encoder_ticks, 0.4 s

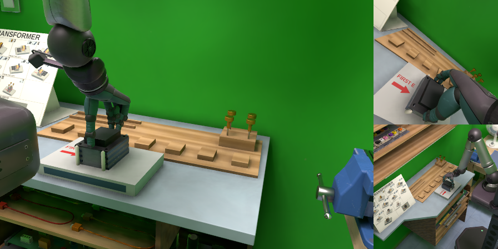R joints 3 38 6 132 6 -27 -8, 449 31 90, 0 0 -100, 100 3 0, 83, tips 15 -3 125, 24 96 125, 7 95 125, -10 41 57, -22 41 51. Torso joints 829. Base. Camera -103 -341 361, 89 29 -34, 33 -94 6
2086,2475,2118,3552,2122,1745,1955,83,15,-3,125,24,96,125,7,95,125,-10,41,57,-22,41,51,829,0,0,2048

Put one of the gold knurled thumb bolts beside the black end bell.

2086,2476,2118,3553,2121,1745,1955,87,15,-4,124,24,98,125,6,98,125,-10,41,64,-21,38,58,829,0,0,2048
